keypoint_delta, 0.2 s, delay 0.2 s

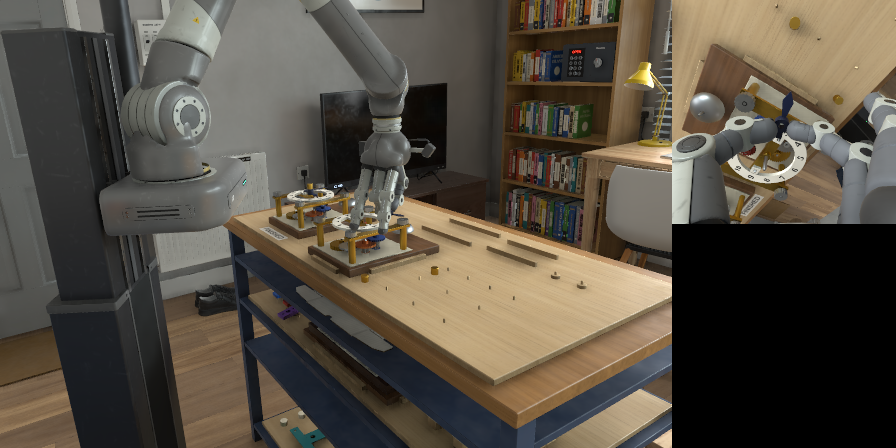R 100 323 1112, 0 100 0, -50 0 -87, 9, tips 0 -19 159, 30 96 176, 0 13 160, -30 105 172. Base. Camera 461, -1 30 95, 100 5 0

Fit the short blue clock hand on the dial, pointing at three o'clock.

R445490555499500487499499511t500510495i500499501m500486492r500503498 B500500500
